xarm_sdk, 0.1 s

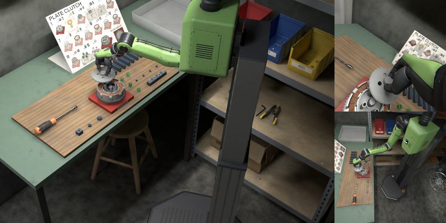R 520 -252 996, 7 7 -100, 92 -39 4, 12, tips 17 28 124, 16 64 126, 6 45 63, -11 44 55. Base. Camera -66 1304 2317, 13 -71 -69, -98 -21 4
arm.set_servo_cartesian([520.4, -252.5, 996.2, 177.8, -5.0, 67.5])
arm.set_gripper_position(103)
arm.move_thumb(16.8, 27.9, 124.3)
arm.move_index(16.1, 63.9, 125.9)
arm.move_middle(6.5, 45.0, 62.9)
arm.move_ring(-10.7, 43.5, 55.4)
base.move(0.0, 0.0, 0.0)

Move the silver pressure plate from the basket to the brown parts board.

arm.set_servo_cartesian([555.9, -282.4, 983.0, 177.5, -4.6, 64.5])
arm.set_gripper_position(0)
arm.move_thumb(18.2, 44.9, 119.3)
arm.move_index(18.2, 47.2, 120.0)
arm.move_middle(6.5, 45.0, 62.8)
arm.move_ring(-10.8, 43.6, 55.4)
